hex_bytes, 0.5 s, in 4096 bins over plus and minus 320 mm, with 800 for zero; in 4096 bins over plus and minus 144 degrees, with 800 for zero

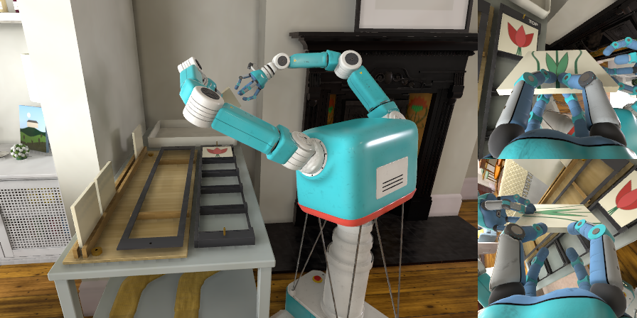R 10 209 1332, -79 59 -15, 60 80 -1, 42, tips 0 -27 123, 27 0 123, 0 28 123, -28 0 123. L -97 231 1276, 35 63 69, 21 -77 60, 11, tips 0 10 122, 11 0 122, 0 -14 123, -13 0 123. Base. Camera 562, 0 36 93, 100 0 0

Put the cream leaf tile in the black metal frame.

7E68077F68028027FDAA68008008008008008008008008008008008007ED7FC7F48008037FFFFF8008008008077FA8008008017F9800800806672789914
